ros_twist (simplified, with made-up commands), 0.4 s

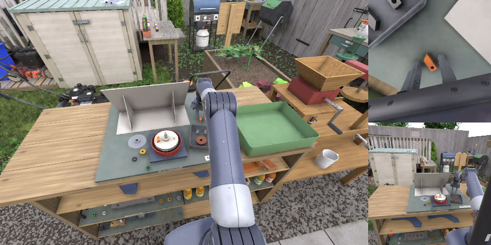R 701 -117 31, 0 0 -100, 58 82 0, 34. Base. Camera 22 135 690, 70 -15 -70, -22 -98 0

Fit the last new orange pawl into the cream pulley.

twist: {linear: {x: 0.000, y: 0.001, z: 0.000}, angular: {x: 0.00, y: -0.01, z: 0.00}}
gripper: {position: 0.000}
cmd_vel: {linear: {x: 0.000, y: 0.000}, angular: {z: 0.000}}
